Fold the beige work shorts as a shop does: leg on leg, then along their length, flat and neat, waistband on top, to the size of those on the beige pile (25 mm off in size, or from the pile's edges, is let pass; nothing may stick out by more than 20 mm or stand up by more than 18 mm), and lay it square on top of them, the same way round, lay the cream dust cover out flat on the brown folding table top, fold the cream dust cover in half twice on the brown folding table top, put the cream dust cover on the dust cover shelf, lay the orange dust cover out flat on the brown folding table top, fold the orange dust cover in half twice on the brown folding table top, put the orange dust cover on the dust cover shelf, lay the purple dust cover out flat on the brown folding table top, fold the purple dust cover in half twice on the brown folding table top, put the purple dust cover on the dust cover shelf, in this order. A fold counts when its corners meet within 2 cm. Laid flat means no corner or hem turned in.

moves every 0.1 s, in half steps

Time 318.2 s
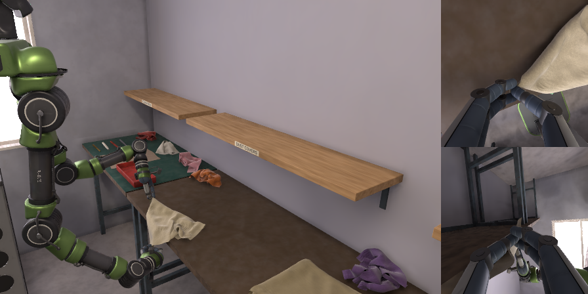C520 R425726557480526595402500480000t500499645i512502646m488505647e358653484 L415697621521598502509500400000t500503643i512495647m488499644e329652591

R500468503491500494500 L493484497500492497500
R500436507482500489500 L488472497502484496500
R500408510475500483500 L482460496503476493500
R500398510473502483500 L479458495501474492500
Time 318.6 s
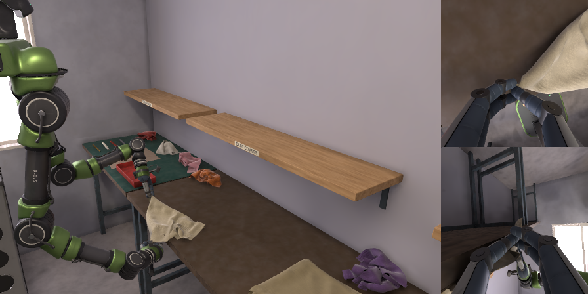C520 R425720558481534592402502479000t500499645i512502646m488505647e352651481 L413694620522597504516500401000t500503643i512495647m488499644e326653589

R501392509472502481500 L479456495501472492500
R503392510473502480500 L482456496501472492500
R510408510478496474500 L488460497501478492500
R513426511483488470500 L493462500500482493500
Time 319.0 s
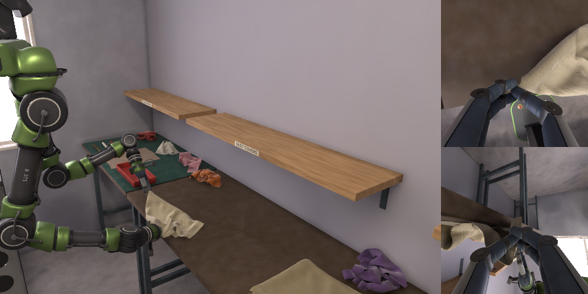C520 R426704559486549586403510478000t500499645i512502646m488505647e343648474 L411688620526596508530500405000t500503643i512495647m488499644e321653586

R514442509485482466500 L496466501499486491500
R516450508485478466500 L497466502497488492500
R516454508487476465500 L497468500497490492500
R515454507487476465500 L497466500497490492500
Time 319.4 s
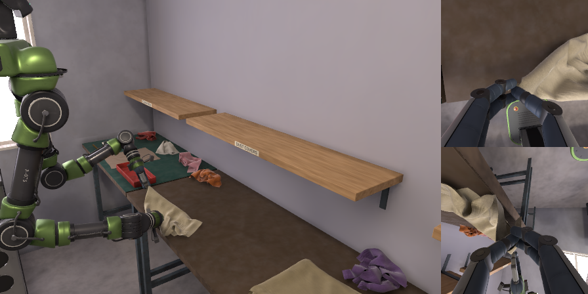C520 R429696561487559580409525467000t500499645i512502646m488505647e344648474 L410682620529595509537497407000t500503643i512495647m488499644e319654585

R515454507487476465500 L496468501497488492500
R515454507487476465500 L496466501499488491500
R513454508487476465500 L496466501497488492500
R513454508487476465500 L496466498499490491500
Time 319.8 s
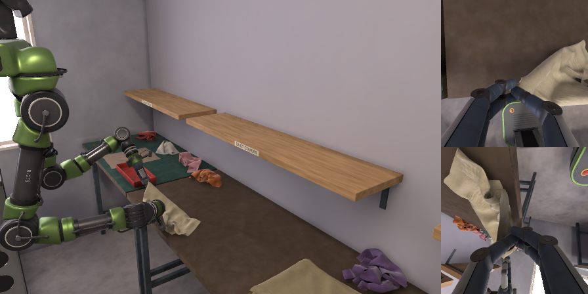C520 R431689562489567574420538453000t500499645i512502646m488505647e346649475 L410677621533594509542494410000t500503643i512495647m488499644e318654584

R514454509487476465500 L496468498497490492500
R514454509487476465500 L497468500497490492500
R513456508485476466500 L497468500497488492500
R513454508487476465500 L497466500499488491500
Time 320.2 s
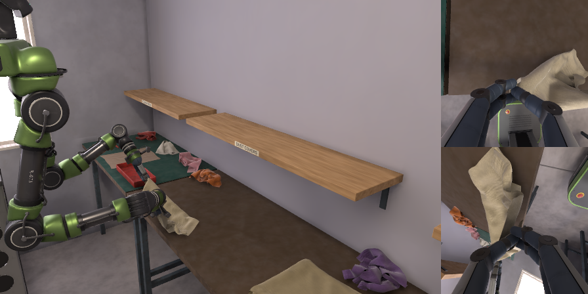C520 R434682563493574567435548441000t500499645i512502646m488505647e349650475 L410672621536593510547491412000t500503643i512495647m488499644e317654583

R515454507487476465500 L497466500499488491500
R513456508487476465500 L496466501497490492500
R513456508487476465500 L496468501497490492500
R514454509485476466500 L498466501497488492500
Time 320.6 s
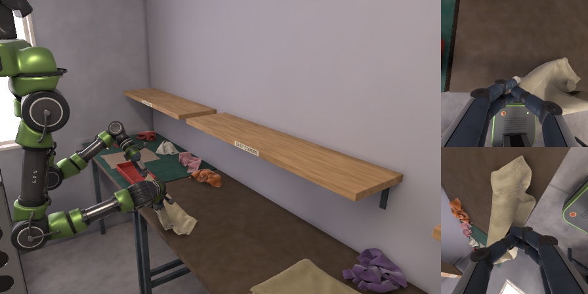C520 R436676564499579561453554430000t500499645i512502646m488505647e353651477 L410667621539591511552488415000t500503643i512495647m488499644e316654582

R516446508484476467500 L500460500498488494500
R516436508484476467500 L501452502498486494500
R516430508482476469500 L504444502498486494500
R519426509482476469500 L505440504498486494500
